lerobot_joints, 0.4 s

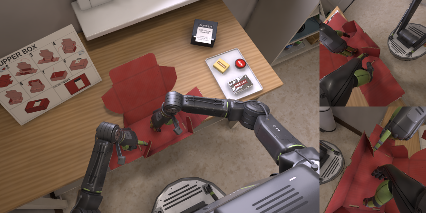R joints 52 15 -69 81 57 -79 -20, 445 -19 814, -8 -39 -92, 19 90 -40, 73, tips 15 3 125, 21 90 126, 4 91 125, -12 92 122, -28 92 108. L joints 36 35 -44 97 61 -92 -51, 425 193 835, 1 38 -92, 4 92 38, 0, tips 31 -83 87, 30 -140 100, 5 -40 64, -10 -38 59, -21 -38 54. Torso joints 463. Base. Camera 148 166 1885, 34 -17 -92, -42 -91 1
{"right_j1.pos": 51.9, "right_j2.pos": 14.8, "right_j3.pos": -69.0, "right_j4.pos": 80.8, "right_j5.pos": 57.0, "right_j6.pos": -79.4, "right_j7.pos": -19.9, "right_grip.pos": 76, "right_thumb_x.pos": 14.8, "right_thumb_y.pos": 2.8, "right_thumb_z.pos": 124.6, "right_index_x.pos": 21.3, "right_index_y.pos": 90.1, "right_index_z.pos": 125.5, "right_middle_x.pos": 3.9, "right_middle_y.pos": 91.5, "right_middle_z.pos": 125.3, "right_ring_x.pos": -12.2, "right_ring_y.pos": 91.5, "right_ring_z.pos": 121.7, "right_little_x.pos": -27.7, "right_little_y.pos": 91.9, "right_little_z.pos": 108.3, "left_j1.pos": 36.3, "left_j2.pos": 34.9, "left_j3.pos": -43.8, "left_j4.pos": 96.6, "left_j5.pos": 60.7, "left_j6.pos": -91.8, "left_j7.pos": -51.2, "left_grip.pos": 0, "left_thumb_x.pos": 30.6, "left_thumb_y.pos": -83.4, "left_thumb_z.pos": 87.1, "left_index_x.pos": 29.5, "left_index_y.pos": -140.3, "left_index_z.pos": 99.9, "left_middle_x.pos": 5.2, "left_middle_y.pos": -40.2, "left_middle_z.pos": 63.7, "left_ring_x.pos": -9.5, "left_ring_y.pos": -37.8, "left_ring_z.pos": 58.5, "left_little_x.pos": -20.8, "left_little_y.pos": -37.8, "left_little_z.pos": 54.2, "t1.pos": 463.0, "forward.pos": 0.0, "left.pos": 0.0, "turn_left.pos": 0.0}

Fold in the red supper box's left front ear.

{"right_j1.pos": 51.6, "right_j2.pos": 13.9, "right_j3.pos": -70.2, "right_j4.pos": 79.1, "right_j5.pos": 55.9, "right_j6.pos": -79.6, "right_j7.pos": -19.6, "right_grip.pos": 88, "right_thumb_x.pos": 15.2, "right_thumb_y.pos": 2.5, "right_thumb_z.pos": 124.1, "right_index_x.pos": 20.3, "right_index_y.pos": 113.0, "right_index_z.pos": 119.6, "right_middle_x.pos": 3.9, "right_middle_y.pos": 92.4, "right_middle_z.pos": 125.4, "right_ring_x.pos": -12.2, "right_ring_y.pos": 91.7, "right_ring_z.pos": 121.7, "right_little_x.pos": -27.8, "right_little_y.pos": 92.7, "right_little_z.pos": 108.3, "left_j1.pos": 36.6, "left_j2.pos": 38.7, "left_j3.pos": -41.9, "left_j4.pos": 96.1, "left_j5.pos": 61.4, "left_j6.pos": -92.7, "left_j7.pos": -50.9, "left_grip.pos": 0, "left_thumb_x.pos": 30.6, "left_thumb_y.pos": -83.4, "left_thumb_z.pos": 86.9, "left_index_x.pos": 23.9, "left_index_y.pos": -143.5, "left_index_z.pos": 97.5, "left_middle_x.pos": 5.2, "left_middle_y.pos": -40.2, "left_middle_z.pos": 63.6, "left_ring_x.pos": -9.5, "left_ring_y.pos": -37.7, "left_ring_z.pos": 58.6, "left_little_x.pos": -20.2, "left_little_y.pos": -37.3, "left_little_z.pos": 54.8, "t1.pos": 462.6, "forward.pos": 0.0, "left.pos": 0.1, "turn_left.pos": 0.0}
